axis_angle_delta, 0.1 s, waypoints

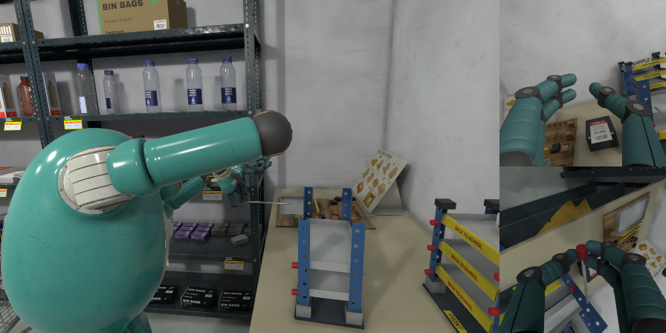R 400 83 220, 50 35 -79, 46 66 59, 7, tips 0 -14 145, 12 12 146, -12 8 147. L 533 163 325, 84 -49 22, -42 -85 -32, 16, tips 0 17 145, 12 -16 147, -12 -16 146. Base. Camera 115 -796 539, 33 92 -21, 94 -35 -3

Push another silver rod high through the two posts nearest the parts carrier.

right position: 0.5 -0.4 -0.1; rotation: 0.30 0.42 -0.86 0.3; gripper: 0.0; thumb: 0.0 1.1 -0.4; index: 0.0 -1.1 -0.4; middle: 0.0 -0.9 -0.4
left position: 9.1 -8.0 -1.6; rotation: 0.27 0.96 -0.02 26.6; gripper: 1.6; thumb: 0.0 0.0 0.0; index: 0.0 0.1 0.0; middle: 0.0 0.0 0.0
base: 0.0 0.0 0.0
